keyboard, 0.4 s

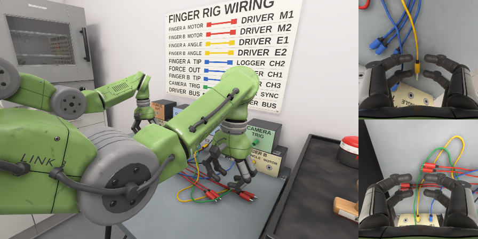R 131 311 402, 0 100 0, -76 0 65, 21, tips 19 -18 131, 18 18 131, -18 18 131, -18 -18 131. L -146 348 772, 6 100 -2, -97 6 22, 19, tips 19 18 131, 18 -18 131, -18 -18 130, -18 17 131. Base. Camera 370, 0 32 95, 100 -1 0

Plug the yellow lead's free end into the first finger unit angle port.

R> x1 L> a1 f12 s4 q1
